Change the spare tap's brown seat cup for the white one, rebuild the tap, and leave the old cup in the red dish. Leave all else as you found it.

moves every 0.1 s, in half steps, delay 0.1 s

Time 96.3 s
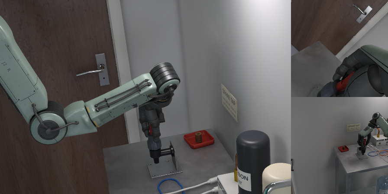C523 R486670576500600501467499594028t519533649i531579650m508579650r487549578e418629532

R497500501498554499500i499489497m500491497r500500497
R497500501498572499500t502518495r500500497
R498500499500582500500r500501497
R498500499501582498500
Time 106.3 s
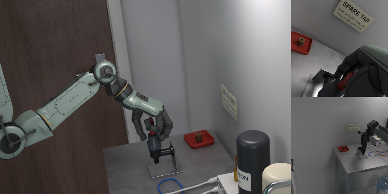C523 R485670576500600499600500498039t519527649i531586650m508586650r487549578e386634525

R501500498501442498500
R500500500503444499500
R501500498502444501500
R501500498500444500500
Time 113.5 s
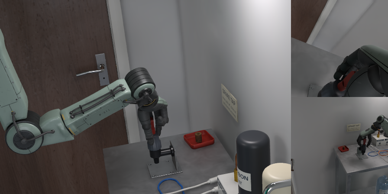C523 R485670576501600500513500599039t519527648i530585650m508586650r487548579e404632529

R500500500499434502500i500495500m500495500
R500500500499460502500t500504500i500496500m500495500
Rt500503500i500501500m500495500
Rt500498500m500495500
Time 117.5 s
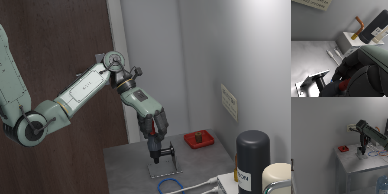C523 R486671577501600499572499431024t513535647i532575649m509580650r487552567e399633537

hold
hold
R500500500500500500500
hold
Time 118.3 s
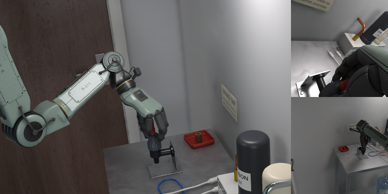C523 R486671577501600499574499433024t515534648i531576649m509580650r487552567e399633537

R498500496502508501500t500499500i501500500m500501500
R498500496501508503500i500501500
Rt501500500
Rt501500500i499501500m500501500
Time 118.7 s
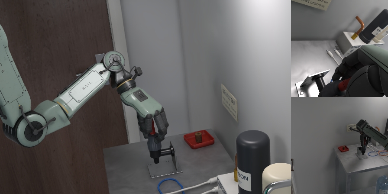C523 R485670577500600500572500430028t514532648i533577650m509582650r487552567e399633537

R498496499t501496500i500504500m500504500
R498486499501500498500t503492500i499509500m500507500r500498505
R498470499503500495500t504489500i499513499m500509499r500498506
R498452499502498492500t503490500i499512500m499510499r500499506
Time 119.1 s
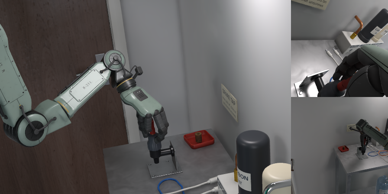C523 R485669576500600500571500430037t516528648i532583650m509586650r487551568e400633537

R497438498504498490500t502490500i499510500m499510499r500499506
R490424496506498487500t501490500i499509500m500510500r500499506
R478418489508496484500t500489500i500510500m500510500r500498505
R459426479511496478500t500489500i500511500m500511500
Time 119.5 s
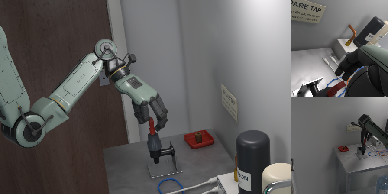C523 R484656576508600504572497431064t519515648i531597649m508598649r487549577e398633536

R444438473514498473500t500489500i500511500m500511500
R435448468513498471500t500489500i500511500m500511500
R438458467512498472500t500489500i500510500m500510500
R448468473511498478500t500489500i500509500m500510500
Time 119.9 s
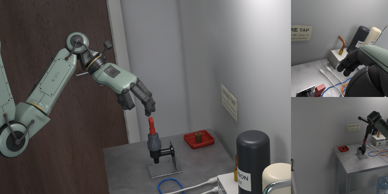C523 R474641571527595513572489432092t519501648i531612650m508613650r487548580e386634524

R460474480509498485500t500490499m500510500
R473482486507500488500i500503501
R485490491502500492500i500504500
Ri500504499
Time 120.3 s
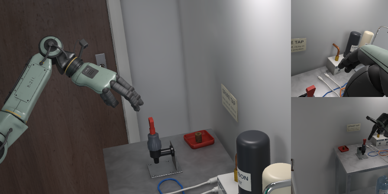C523 R466635566539590520571484431115t519488648i531622650m508625650r487548580e377632510

hold
R500500500
hold
Ri500503499
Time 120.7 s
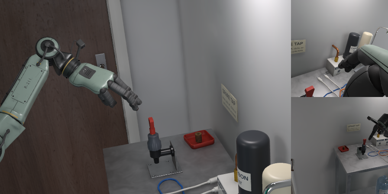C523 R465634566540589520571483432115t519487647i531622650m508626650r487548580e377632509

hold
hold
hold
hold
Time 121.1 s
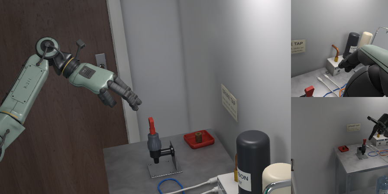C523 R465634566540589520571483432115t519487647i531623650m508626650r487548580e377632509

hold
hold
hold
hold
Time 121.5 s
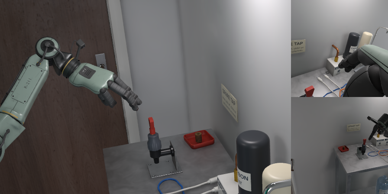C523 R465634566540589520571483432115t519487647i531623650m508626650r487548580e377632509

hold
hold
hold
hold
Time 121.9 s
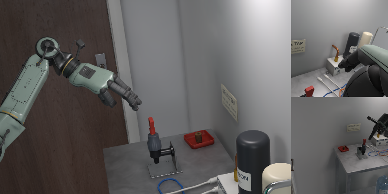C523 R465634566540589520571483432115t519487647i531623650m508626650r487548580e377632509

hold
hold
hold
hold
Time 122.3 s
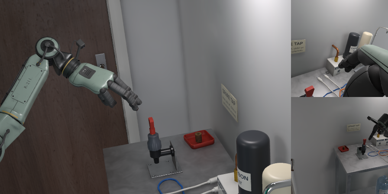C523 R465634566540589520571483432115t519487647i531623650m508626650r487548580e377632509

hold
hold
hold
hold
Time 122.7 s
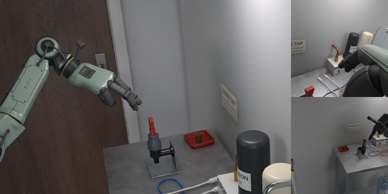C523 R465634566540589520571483432115t519487647i531623650m508626650r487548580e377632509

hold
hold
hold
hold
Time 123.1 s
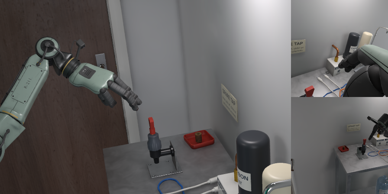C523 R465634566540589520571483432115t519487647i531623650m508626650r487548580e377632509

hold
hold
hold
hold
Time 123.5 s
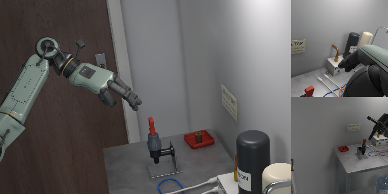C523 R465634566540589520571483432115t519487647i531623650m508626650r487548580e377632509

hold
hold
hold
hold
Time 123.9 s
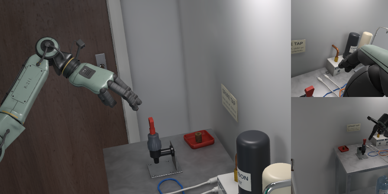C523 R465634566540589520571483432115t519487647i531623650m508626650r487548580e377632509

hold
hold
hold
hold
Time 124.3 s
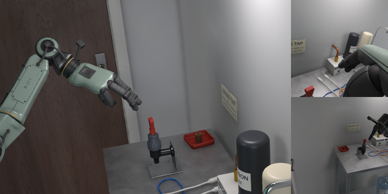C523 R465634566540589520571483432115t519487647i531623650m508626650r487548580e377632509

hold
hold
hold
hold
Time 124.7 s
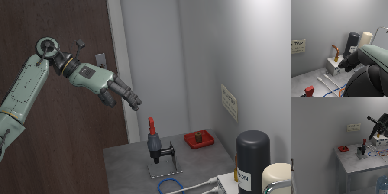C523 R465634566540589520571483432115t519487647i531623650m508626650r487548580e377632509

done
